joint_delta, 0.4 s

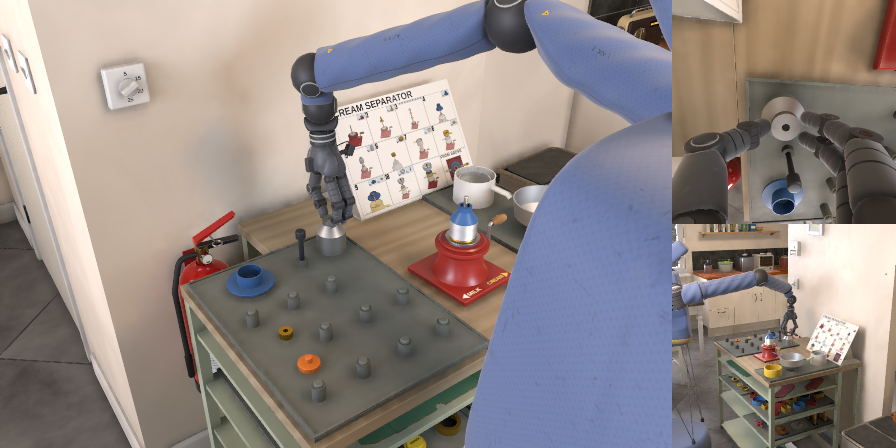R joints 103 1 -125 60 -69 32 -42, 931 38 104, -9 -2 -100, -98 -20 9, 37, tips 0 -29 175, 15 30 177, -15 31 177. Torso joints 663. Base. Camera -289 521 849, 80 -33 -51, -39 -92 -3

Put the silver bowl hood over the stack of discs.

R496501501502504494502509t500494501i500502501m500502501 B500500500
